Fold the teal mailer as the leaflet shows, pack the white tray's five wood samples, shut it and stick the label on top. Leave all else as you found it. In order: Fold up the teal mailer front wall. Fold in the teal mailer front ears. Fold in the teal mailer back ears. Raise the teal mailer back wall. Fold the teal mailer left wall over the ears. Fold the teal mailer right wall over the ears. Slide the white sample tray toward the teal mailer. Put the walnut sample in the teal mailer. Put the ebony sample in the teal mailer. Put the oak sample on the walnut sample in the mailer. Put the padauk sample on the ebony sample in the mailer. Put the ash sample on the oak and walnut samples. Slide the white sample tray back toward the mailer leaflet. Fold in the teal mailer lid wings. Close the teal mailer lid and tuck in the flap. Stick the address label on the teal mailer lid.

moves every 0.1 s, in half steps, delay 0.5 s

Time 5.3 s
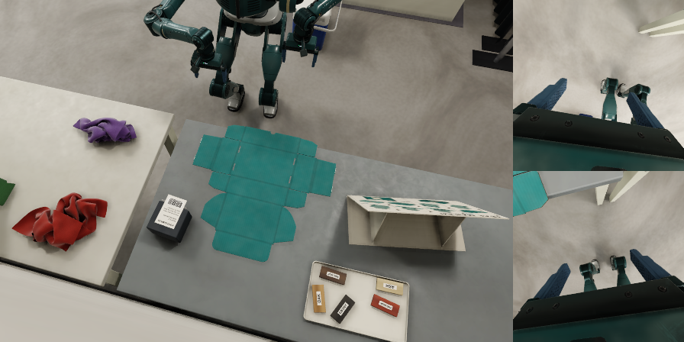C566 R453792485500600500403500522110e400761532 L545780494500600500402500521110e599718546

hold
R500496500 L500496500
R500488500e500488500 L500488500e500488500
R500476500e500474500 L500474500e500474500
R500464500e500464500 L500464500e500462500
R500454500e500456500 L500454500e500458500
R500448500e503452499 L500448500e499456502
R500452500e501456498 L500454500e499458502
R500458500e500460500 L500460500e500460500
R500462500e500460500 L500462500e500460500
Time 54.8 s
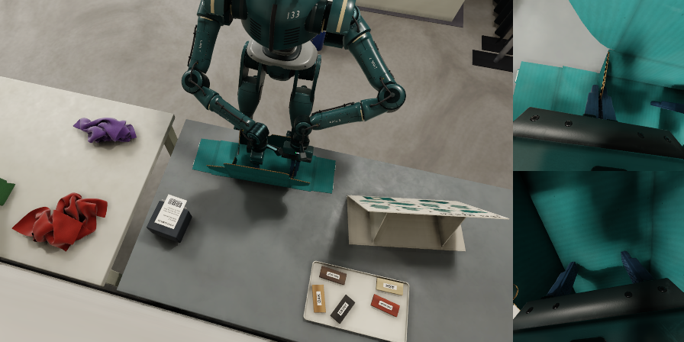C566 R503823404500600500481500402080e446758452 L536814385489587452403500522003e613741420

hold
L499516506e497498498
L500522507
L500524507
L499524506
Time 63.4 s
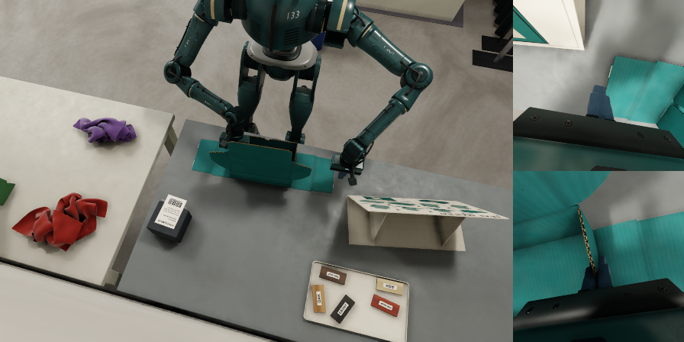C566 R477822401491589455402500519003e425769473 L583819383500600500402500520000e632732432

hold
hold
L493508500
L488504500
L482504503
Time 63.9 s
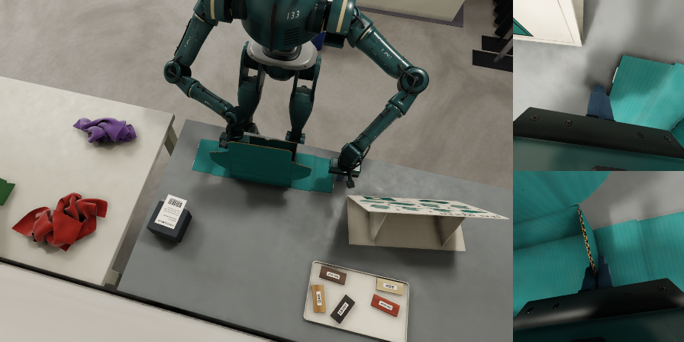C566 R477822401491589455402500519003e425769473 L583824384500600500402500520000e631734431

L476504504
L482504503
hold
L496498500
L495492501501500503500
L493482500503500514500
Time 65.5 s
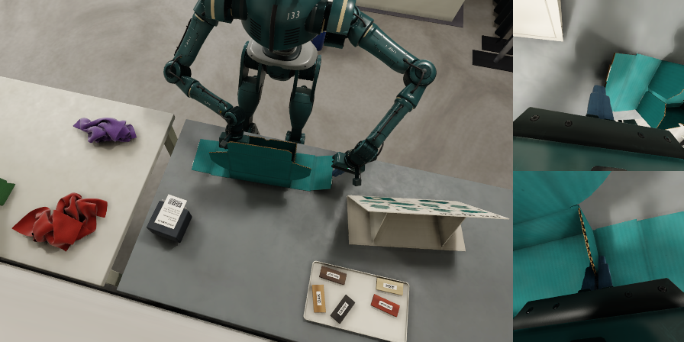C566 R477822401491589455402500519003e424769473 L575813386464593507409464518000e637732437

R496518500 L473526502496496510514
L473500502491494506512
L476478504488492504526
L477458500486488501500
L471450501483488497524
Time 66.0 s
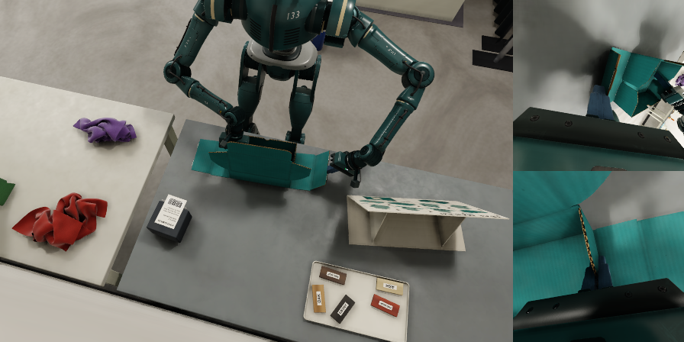C566 R476822400491589455402500519003e424769474 L566814387441580510421440516000e636736438

L461452502483488494500
L453460504485490493519
L445470506487492494500
L439480507487492494511
L442494507489492495500e477502472
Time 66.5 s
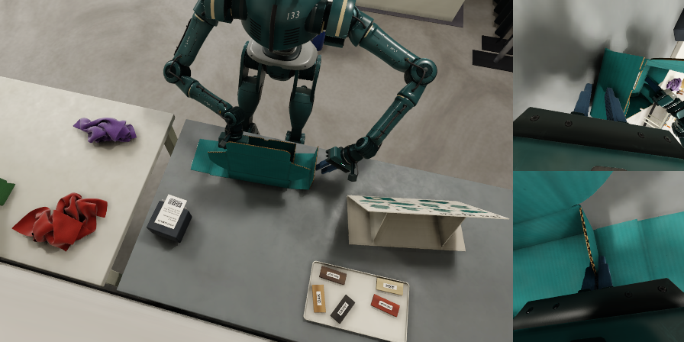C566 R476822400491589455402500520003e424769474 L559807388439579495421440516034e640733441

L449504506491494499500e480506476
L470506503e489504487
L490504501499500502500
hold
hold
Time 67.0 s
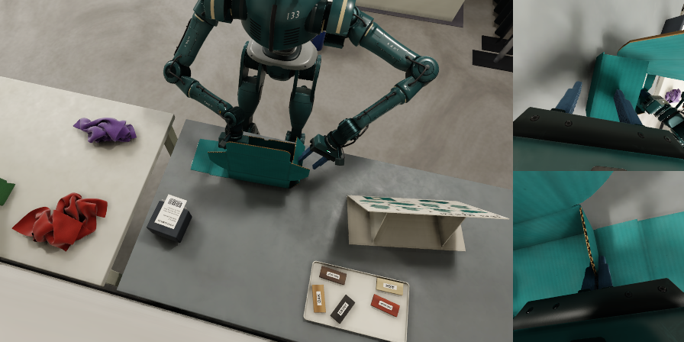C566 R476822400491589455402499520003e424769474 L545800390445581479417447517060e637731438

L482512503497496498504
L464520506491494495500
L459528505487494490500
L468536502486494484496
L484540500487496478500
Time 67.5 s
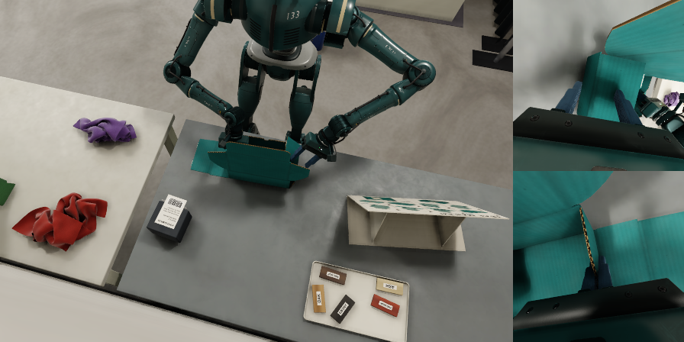C566 R476822400491589455402499520003e424769474 L541800390444579476417447517060e636732436

L495538497489498472489
L506538494488498469500
L510538495487498468493
L510538495488498467500
L510536495489498468494
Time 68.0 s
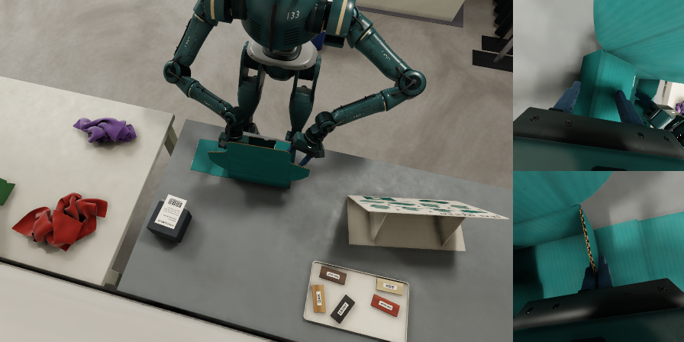C566 R476822400491589455402499520003e424769474 L533807392454581464411458518060e628739430

L510528495494500468500e458508477
L509520496495500469493e456504476
L508508495496500479500
L515506495498498487490
L518504494499498497500
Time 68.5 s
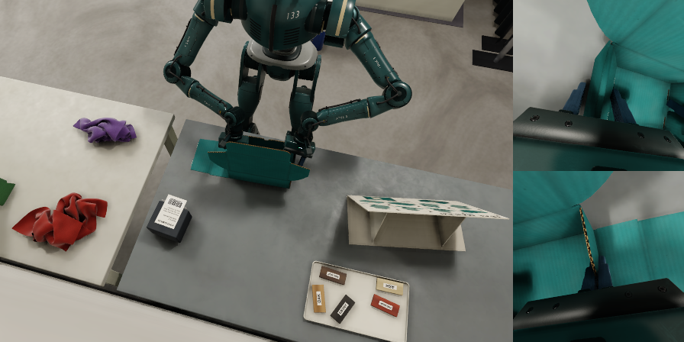C566 R476822400491589455402499520003e424769473 L534815391479586453403487520040e618745425

L519504493501498503489
L519504493502498504500
L518504494502498501490
L515506495499498495490
L513506494499498490491
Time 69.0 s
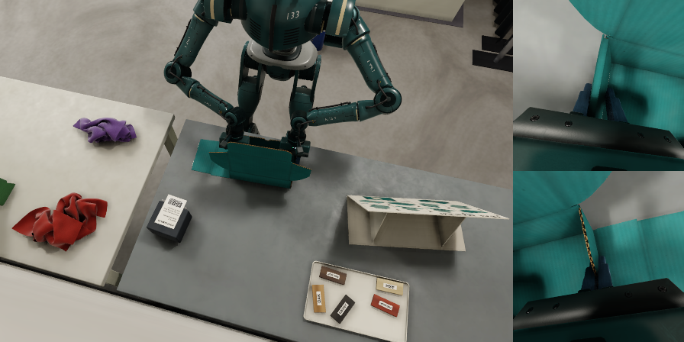C566 R477822400491589455402500520003e425769473 L535817391490586450402500521027e612746422

hold
hold
L508508495
L508508495500500496495
hold
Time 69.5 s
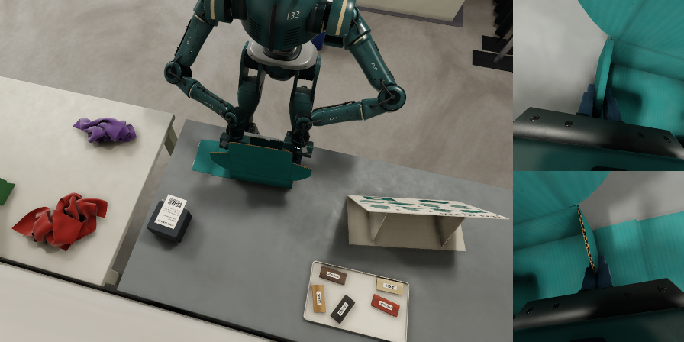C566 R477822400491589455402500520003e425769473 L536816390488586451402498520014e615745423

hold
L508508495499500497518
hold
hold
R492518502497502501500
L497500501501500498494
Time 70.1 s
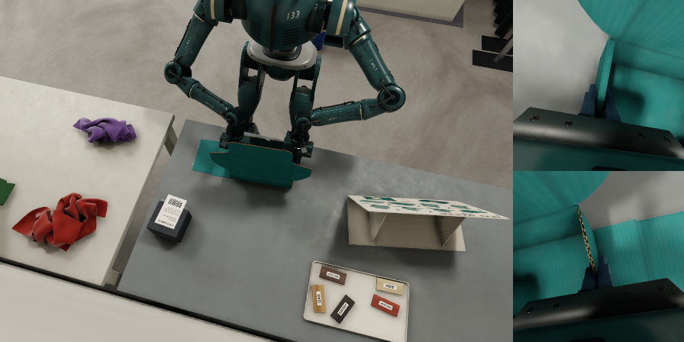C566 R477822400491589455402500520003e425769473 L537816390488586451402498520012e615745423

L496500500
L497500498500500500488
L499500497501500503500
L504500498501500503492
L505502499500500500500
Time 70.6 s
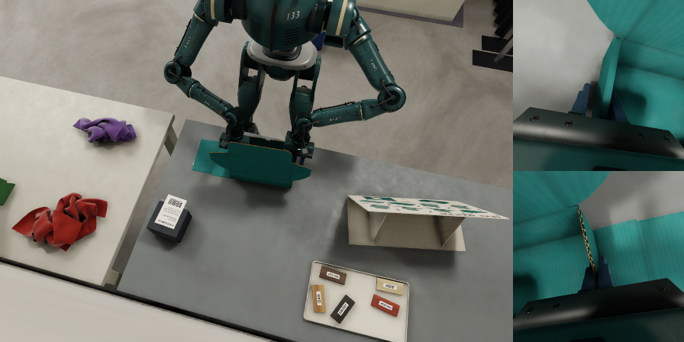C566 R477822400492589455402501520003e425769473 L538817390490586451402499520030e615745423

L509502496499498495500
hold
L507502497499500497497
hold
hold
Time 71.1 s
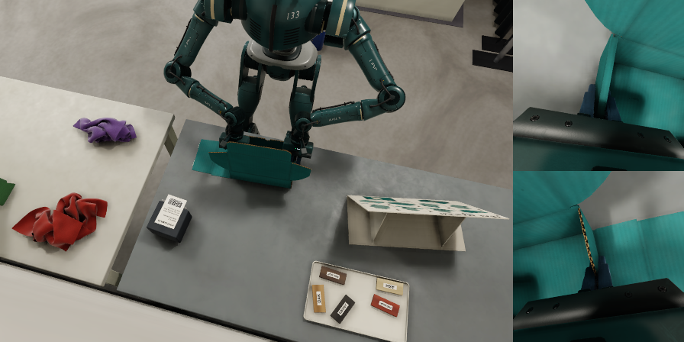C566 R477822400492589455402501520003e425769473 L536817390488587451402498521012e615745423

L507502497
L507512497
L507524497
L507530497
L507540497
L507540497
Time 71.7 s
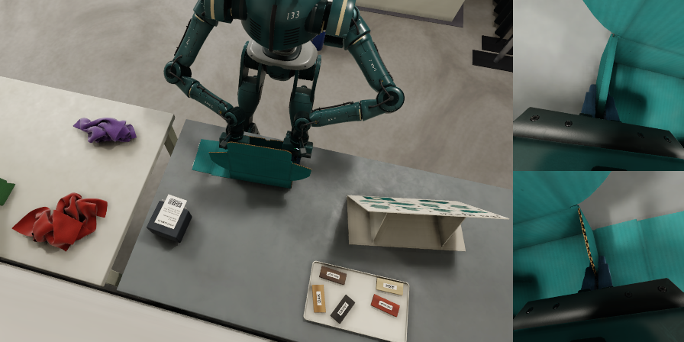C566 R477822400492589455402500520003e425769473 L537817390490587451402500520010e614745422

L505534499503500499525
L508532498500500493500
L511534497498500485500e479508492
L515534495494500475500
L516536493491500469500
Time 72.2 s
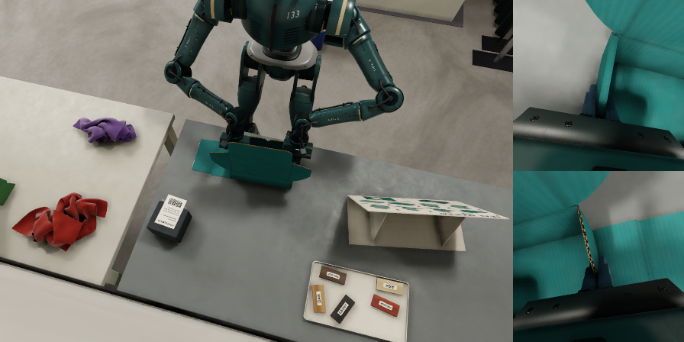C566 R477822400491589455402500520003e425769473 L537819390490586450402500520010e614747423

L511536493493500477500
L503532495494500494500
L496514495496498510500
L493496496498498522489
L493494496497498524500
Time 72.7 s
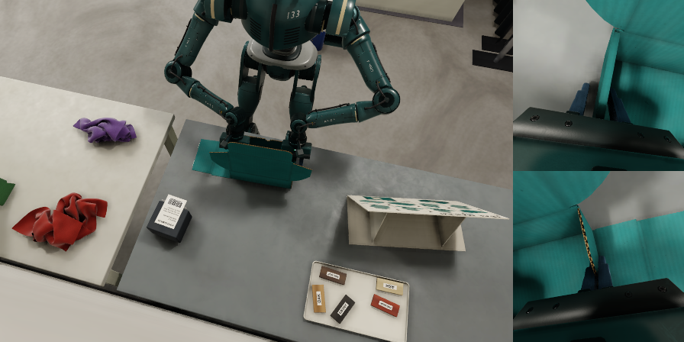C566 R477822400491589455402500520003e425769473 L539820390502587450403513520035e608747420

L493496496498498522500
L494500499499500513500
hold
hold
L500502500500500500476
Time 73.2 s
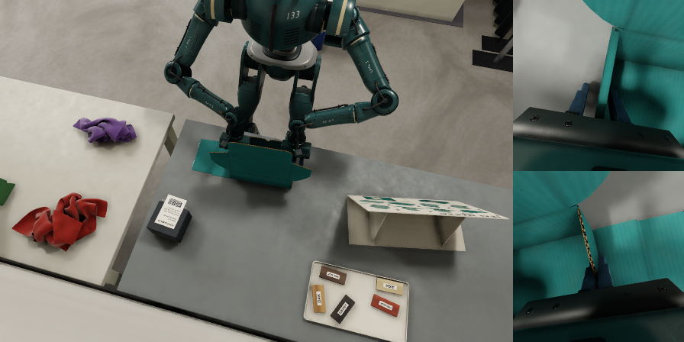C566 R477822400491589455402500520003e425769473 L538819390497587451402508520027e612746422

hold
hold
hold
L505500496
hold
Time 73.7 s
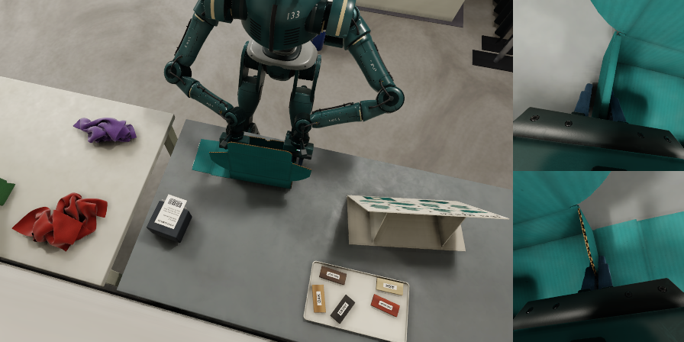C566 R477822400491589455402500520003e425769473 L537819390490587451402500520024e614746423

hold
hold
R492518502497500501527
hold
hold
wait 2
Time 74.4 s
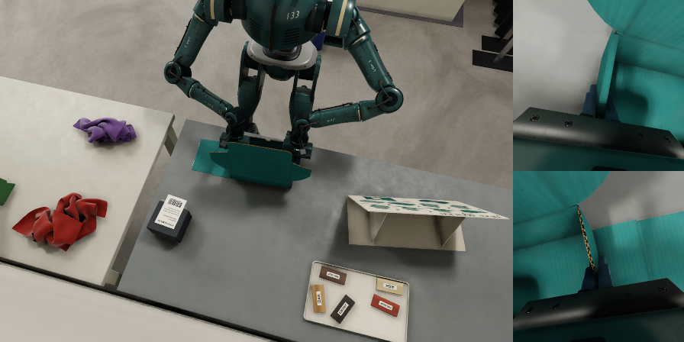C566 R477822400491589455402500520003e425769473 L537819390490587451402500520009e614747423

hold
R498500508
R498472515
R502444515e482482498
R503430514e482476491
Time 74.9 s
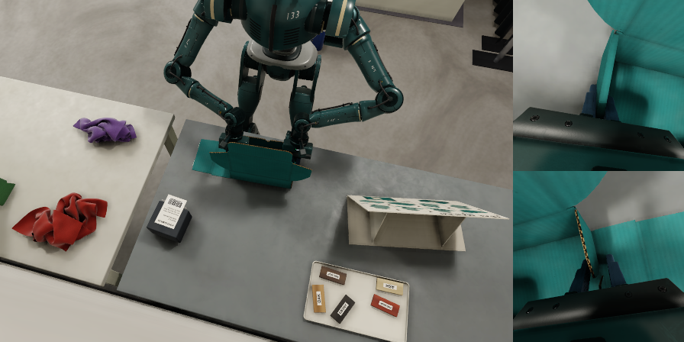C566 R476822400491589455402500520030e425769473 L537819390490587451402500520009e614747423

R502426515505500499500
R502420515516500496500
R482428515524500496500
R441454516524500496500
R411476516524500496470
